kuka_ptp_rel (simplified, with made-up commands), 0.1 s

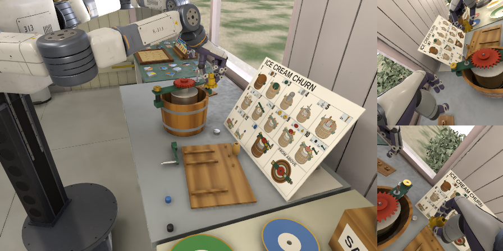R joints 91 14 -84 70 75 -62 22, 676 37 1026, 1 -1 -100, 80 60 0, 19, tips 15 30 124, 24 63 125, 6 64 125, -10 42 56, -22 41 51. L joints 108 66 -108 99 91 -51 10, 591 319 1012, 0 0 -100, -91 41 0, 34, tips 15 -22 124, 24 -71 125, 6 -71 126, -10 -40 66, -22 -39 59. Torso joints 672. Base. Camera 724 -758 1341, -13 84 -53, 99 15 0

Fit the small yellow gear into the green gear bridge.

R: PTP_REL {A1 0.85, A2 -2.55, A3 0.47, A4 -1.20, A5 1.82, A6 -0.10, A7 -1.83}
R: GRIP(3.9)
L: GRIP(34.3)
